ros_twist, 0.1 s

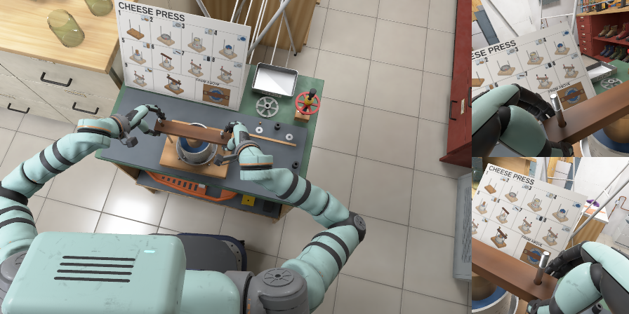R 452 -103 189, 12 49 -87, 99 -15 6, 35, tips 13 14 105, 18 62 106, 3 62 105. L 480 92 188, -3 -50 -86, -99 15 -5, 35, tips 13 -15 105, 18 -63 106, 3 -63 105. Base. Camera 132 -151 1069, 29 2 -96, 6 -100 0

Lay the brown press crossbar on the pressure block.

right_twist: {linear: {x: -0.009, y: -0.094, z: 0.046}, angular: {x: 0.00, y: 0.00, z: 0.00}}
right_gripper: {position: 0.043}
right_thumb: {thumb_x: 0.000, thumb_y: -0.032, thumb_z: 0.000}
right_index: {index_x: 0.000, index_y: 0.047, index_z: 0.000}
right_middle: {middle_x: 0.000, middle_y: 0.037, middle_z: 0.000}
left_twist: {linear: {x: 0.007, y: 0.082, z: 0.044}, angular: {x: 0.00, y: 0.00, z: 0.00}}
left_gripper: {position: 0.044}
left_thumb: {thumb_x: 0.001, thumb_y: 0.051, thumb_z: 0.001}
left_index: {index_x: 0.000, index_y: -0.051, index_z: 0.001}
left_middle: {middle_x: 0.000, middle_y: -0.034, middle_z: 0.000}
cmd_vel: {linear: {x: 0.000, y: 0.000}, angular: {z: 0.00}}
